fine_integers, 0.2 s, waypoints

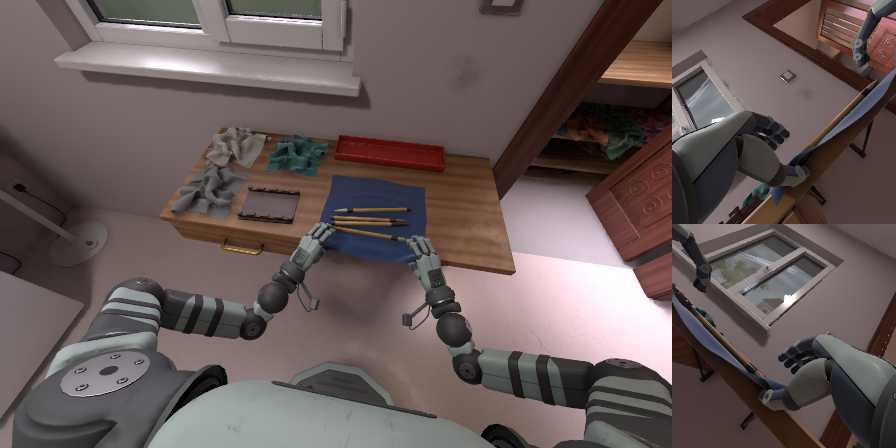R 473 -119 824, 80 37 -47, 43 19 88, 46, tips 13 10 105, 18 69 106, 3 70 105, -11 68 102. L 473 95 821, 80 -37 -48, -43 20 -88, 46, tips 13 -10 105, 17 -69 105, 3 -70 105, -11 -68 102. Base. Head 10 55. Camera 124 12 1408, 56 10 -82, 17 -98 0
47312,-11918,82423,12432,19421,11686,4637,1279,1045,10474,1756,6905,10557,336,6979,10530,-1058,6815,10202,47263,9517,82053,-12398,19479,-11629,4628,1281,-1036,10463,1747,-6883,10523,348,-6964,10543,-1085,-6820,10220,0,0,0,1753,9609

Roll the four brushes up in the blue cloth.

47204,-11958,82157,12439,19423,11695,3902,1279,1445,10474,1756,6405,10557,336,6479,10530,-1058,6415,10202,47236,9594,81787,-12402,19484,-11620,3884,1281,-1436,10463,1747,-6383,10523,348,-6465,10543,-1085,-6420,10220,-19,-1,-1,1755,9606
